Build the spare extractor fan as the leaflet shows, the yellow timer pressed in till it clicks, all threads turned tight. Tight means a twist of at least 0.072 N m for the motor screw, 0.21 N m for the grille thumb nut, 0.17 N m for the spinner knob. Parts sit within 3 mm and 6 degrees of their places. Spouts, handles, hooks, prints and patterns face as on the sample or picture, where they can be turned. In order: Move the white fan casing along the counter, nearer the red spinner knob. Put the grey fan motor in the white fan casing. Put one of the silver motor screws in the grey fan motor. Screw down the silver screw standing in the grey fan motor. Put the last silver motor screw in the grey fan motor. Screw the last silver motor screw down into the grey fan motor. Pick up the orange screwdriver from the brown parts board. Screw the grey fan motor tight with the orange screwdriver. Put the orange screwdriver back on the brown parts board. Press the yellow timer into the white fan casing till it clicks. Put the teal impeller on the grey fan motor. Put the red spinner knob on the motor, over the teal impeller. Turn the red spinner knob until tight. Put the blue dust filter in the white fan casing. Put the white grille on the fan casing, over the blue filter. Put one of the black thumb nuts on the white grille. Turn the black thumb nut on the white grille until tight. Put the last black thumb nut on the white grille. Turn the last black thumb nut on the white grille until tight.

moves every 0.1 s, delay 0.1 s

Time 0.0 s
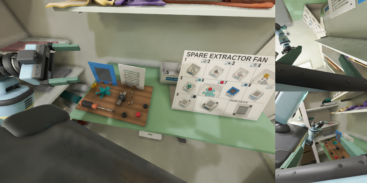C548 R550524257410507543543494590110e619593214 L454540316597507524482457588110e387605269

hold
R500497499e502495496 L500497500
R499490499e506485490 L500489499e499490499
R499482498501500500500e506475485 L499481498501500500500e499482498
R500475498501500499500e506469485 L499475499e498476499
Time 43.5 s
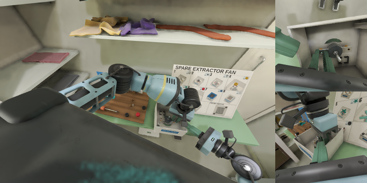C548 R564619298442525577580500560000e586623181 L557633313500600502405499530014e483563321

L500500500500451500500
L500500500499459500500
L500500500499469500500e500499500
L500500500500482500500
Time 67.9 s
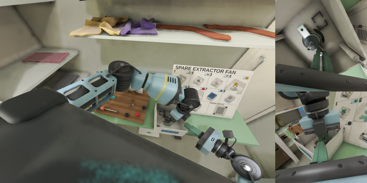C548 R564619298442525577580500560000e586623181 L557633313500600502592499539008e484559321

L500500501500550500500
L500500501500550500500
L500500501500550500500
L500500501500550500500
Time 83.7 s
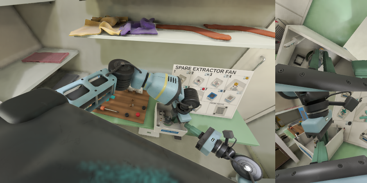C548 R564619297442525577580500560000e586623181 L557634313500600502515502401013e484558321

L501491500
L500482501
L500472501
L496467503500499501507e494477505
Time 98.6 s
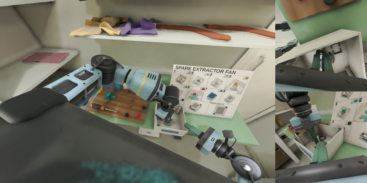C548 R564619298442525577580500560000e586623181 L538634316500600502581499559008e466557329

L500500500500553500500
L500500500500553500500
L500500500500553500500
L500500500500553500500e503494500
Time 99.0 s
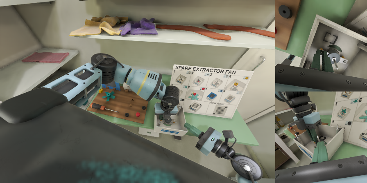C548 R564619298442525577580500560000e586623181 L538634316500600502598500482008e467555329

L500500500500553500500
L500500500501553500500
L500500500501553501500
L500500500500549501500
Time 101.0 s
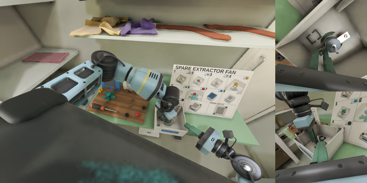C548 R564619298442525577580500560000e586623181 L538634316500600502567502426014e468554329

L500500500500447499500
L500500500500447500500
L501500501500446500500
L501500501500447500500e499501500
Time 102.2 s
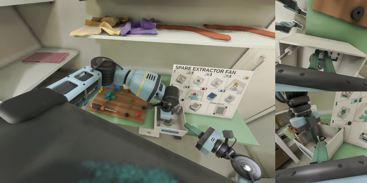C548 R565619298442525577580500560000e586623181 L538633316500600503497498600014e465560329

L501500500500447500500
L500500501500446500500
L500500500500446500500
L500500500500447499500e498504499
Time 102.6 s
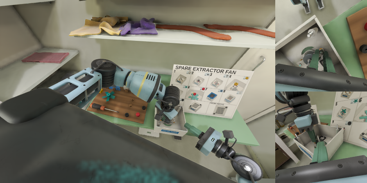C548 R564619298442525577580500560000e586623181 L538633316500600503425498566014e465562329

L500500500500447499500
L500500500500447500500
L500501500499447500500
L501500500500448500500
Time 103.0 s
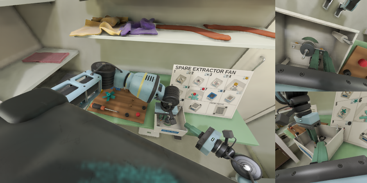C548 R565619298442525577580500560000e586623181 L538634316500600502400500491014e464565328

L500500500500456500500
L500500500500466500500
L500500500500481500500
hold
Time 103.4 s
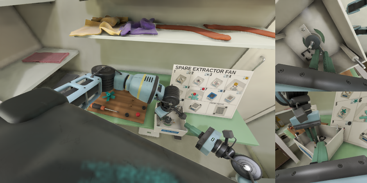C548 R565619298442525577580500560000e586623181 L538634316500600502424501435014e464568328

hold
L500500500500500500486
hold
hold
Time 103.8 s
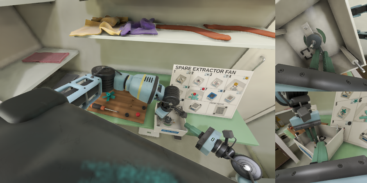C548 R564619298442525577580500560000e586623181 L538633316500600502424501435008e463568328

hold
L500500501500503500500
L500500501500514500500e501494502
L500500501500527500500
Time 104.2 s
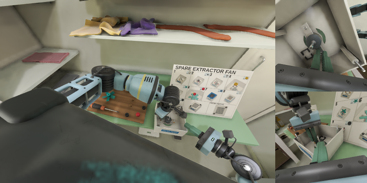C548 R564619298442525577580500560000e586623181 L538633316500600502418501442008e464567328

L500500500500540500500
L500500500500549500500
L500501500500552500500
L500501500500553500500
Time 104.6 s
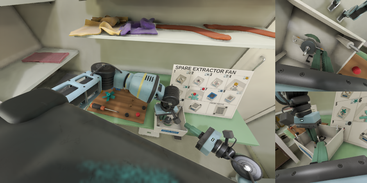C548 R564619298442525577580500560000e586623181 L538633316500600502400500507008e464564329

L500501501501553501500
L500501501501553501500
L500501500500553500500e503491501
L500501500500553500500
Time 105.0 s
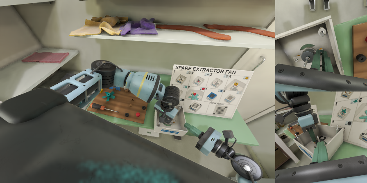C548 R564619298442525577580500560000e586623181 L538633316500600502437498577008e465561329

L500501500500553500500
L500501500500553500500
L500501500500553501500
L500501500500553501500
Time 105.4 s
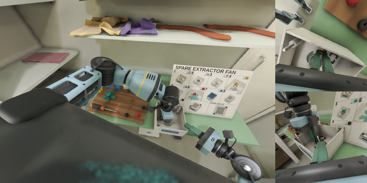C548 R564619298442525577580500560000e586623181 L538633316500600502512498599008e466559329

L500501500500554500500
L500501500500554500500
L500501500500553500500
L500501500500553500500e503493500
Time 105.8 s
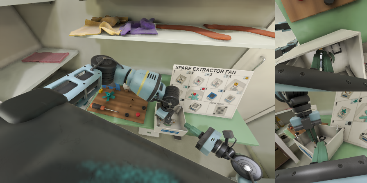C548 R564619298442525577580500560000e586623181 L538633316500600502581498559008e466557329

L500501500500553500500
L500501500500553500500
L500501500500553501500
L500501500500553501500
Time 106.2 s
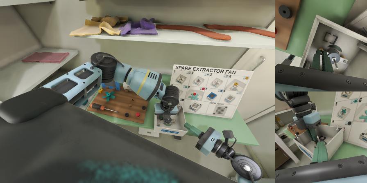C548 R564619298442525577580500560000e586623181 L538633316500600502596500473008e467555329

L500501500500553500500
L500501500500553500500
L500501500500553500500
L500501500500552500500
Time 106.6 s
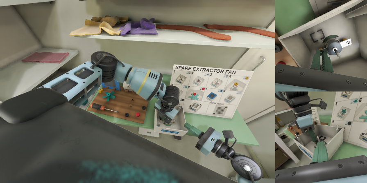C548 R564619298442525577580500560000e586623181 L538633316500600502547501412008e467554329

L500501500501544500500e503495499
L500501500501534501500
L500501500500519501500
L500501500500506500500
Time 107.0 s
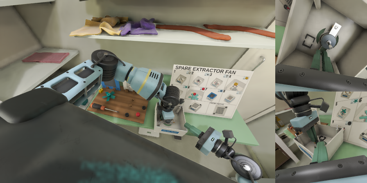C548 R565619298442525577580500560000e586623181 L538634316500600502507502400008e468553329

hold
hold
L500501500500500500510
L500501500500500500506
hold
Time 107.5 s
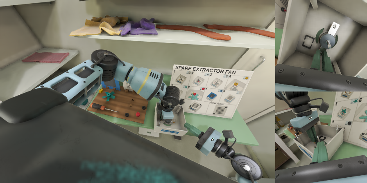C548 R565619298442525577580500560000e586623181 L538634316500600502506502400017e468553329

L500500500500499500500
L500499500500492500500
L500500501500480500500
L501500501500466500500
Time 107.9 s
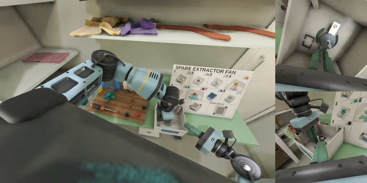C548 R565619298442525577580500560000e586623181 L538634316500600502515502401014e468553329

L501500500500455500500
L500500499500449500500
L500500500500447499500
L500500500500447499500e499501501
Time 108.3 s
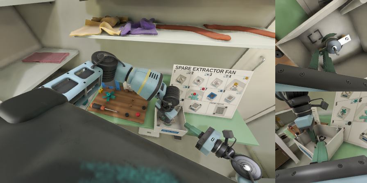C548 R564619298442525577580500560000e586623181 L538634316500600502575502434014e467555329

L500500500500447500500
L501500500500447500500
L501500500500447499500
L500501501500446500500
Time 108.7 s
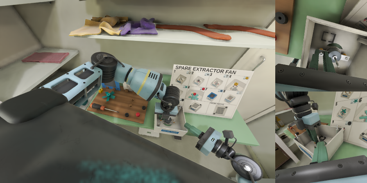C548 R564619298442525577580500560000e586623181 L538633316500600502600500508014e467556329

L500500500500447500500
L500500500500447499500
L499500500500447499500e498502500
L500500500500447500500
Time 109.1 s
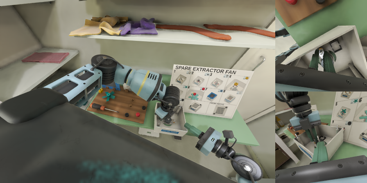C548 R564619298442525577580500560000e586623181 L538633316500600503562498578014e466557329

L501500500500447500500
L500501500500447500500
L500500500500446499500
L500500500500447499500
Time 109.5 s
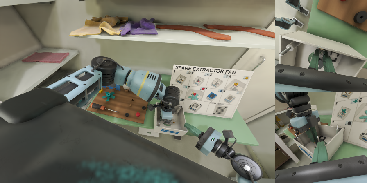C548 R564619298442525577580500560000e586623181 L538634316500600503486497599014e465560329

L500500501500447500500e499503500
L500501500500447500500
L501500500500447500500
L500500500500447500500
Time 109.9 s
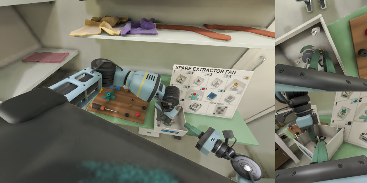C548 R564619298442525577580500560000e586623181 L538634316500600503419498558014e465562329

L500500500500447499500
L500500500500447499500
L500500500500447500500e499505499
L501500500500452500500
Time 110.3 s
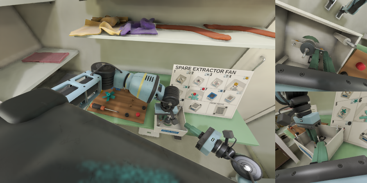C548 R564619298442525577580500560000e586623181 L537633316500600503402501481014e464565328

L501500500500460500500
L500500500499473500500
L500500500500488500500
hold
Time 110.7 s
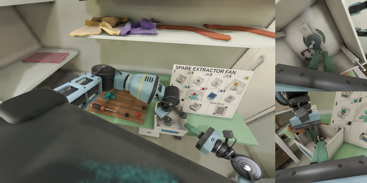C548 R564619298442525577580500560000e586623181 L538633316500600502424501436014e464567328

hold
L500500500500501500486
hold
hold
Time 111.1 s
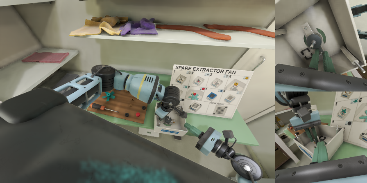C548 R564619298442525577580500560000e586623181 L538633316500600503424502435008e464567328

hold
L500500501500507500500
L500500501500520500500
L500500500500534500500
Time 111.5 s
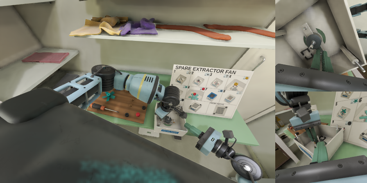C548 R564619298442525577580500560000e586623181 L538633316500600503418501442008e464567328

L500500500500545500500
L500500500500551500500
L500500500500552501500e503490501
L500500500500553501500
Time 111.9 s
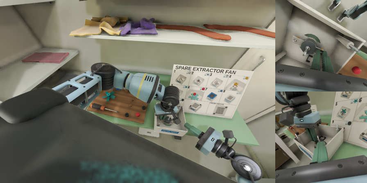C548 R564619298442525577580500560000e586623181 L538633316500600502402500517008e464564329

L500500500500553501500
L500501500500553500500
L500501500500553500500
L500501500500553501500
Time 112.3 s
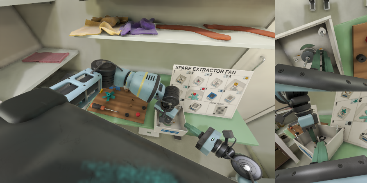C548 R565619298442525577580500560000e586623181 L538634316500600502445498583008e465561329

L500501500500553500500
L500501500500553500500e503492501
L500501500500553500500
L500501500500553500500
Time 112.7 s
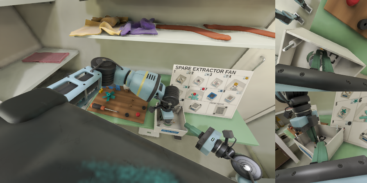C548 R564619298442525577580500560000e586623181 L538633316500600502512498599008e466558329

L500501500501553500500
L500501500501553500500
L500501500500554501500
L500501500500554501500
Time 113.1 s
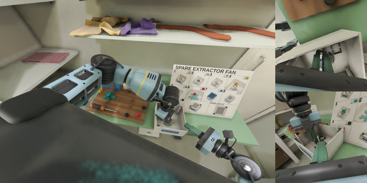C548 R564619298442525577580500560000e586623181 L538633316501600502580498560008e466556329

L500501500500553500500
L500501500500553500500
L500501500500553501500
L500501500500553501500e503494499
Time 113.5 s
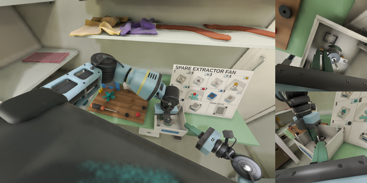C548 R564619298442525577580500560000e586623181 L538633316501600502598500482008e467555329

L500501500500553501500
L500501500500553501500
L500501500500553500500
L500501500500549500500
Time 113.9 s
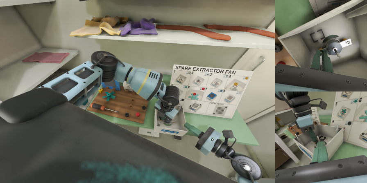C548 R565619298442525577580500560000e586623181 L538634316500600502547502412008e467553329

L500501500500540501500
L500501500500526501500
L500501500500512500500
hold
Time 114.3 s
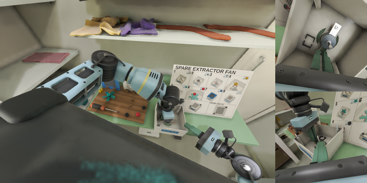C548 R565619298442525577580500560000e586623181 L538634316500600502508502400008e468553329

hold
L500501500500499500510
L500501500500499500506
L500500500501498500500
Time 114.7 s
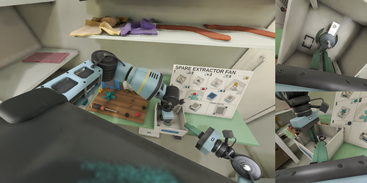C548 R565619298442525577580500560000e586623181 L538634316500600502507502400018e468553329

L500500500501487500500
L500500500500473500500
L500500501499459500500e500500501
L501500501500451500500
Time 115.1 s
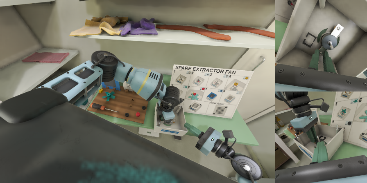C548 R565619298442525577580500560000e586623181 L538634316500600502535502406014e468553329

L501500500500448500500
L500499500500447499500
L500500500500447499500
L500500500500447500500
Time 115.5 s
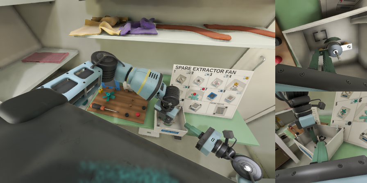C548 R564619297442525577580500560000e586623181 L537633316500600502591501459014e467554329

L500500500500446500500
L500500500500446500500e499501500
L501500500500447499500
L501500500500447499500
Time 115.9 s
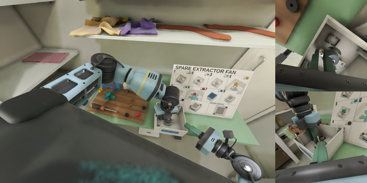C548 R564619298442525577580500560000e586623181 L538633316500600502592499539014e467556329

L500501500500447500500
L500501500500447500500
L500500500500447500500
L500500501500447500500
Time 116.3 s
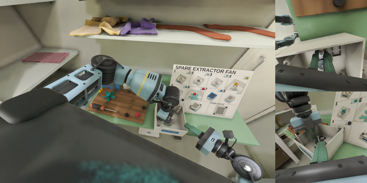C548 R564619298442525577580500560000e586623181 L538633316500600503536498593014e466558329

L500500500500447500500e499502500
L500500500500446499500
L500500500500447499500
L500500500500447500500
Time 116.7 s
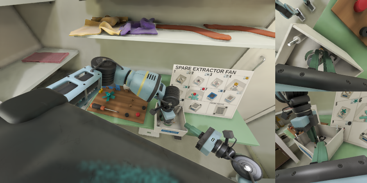C548 R564619298442525577580500560000e586623181 L537633316500600502457498590014e465560329

L501500500500447500500
L501500500500447500500
L500500500500447500500
L500500500500447500500e498504499
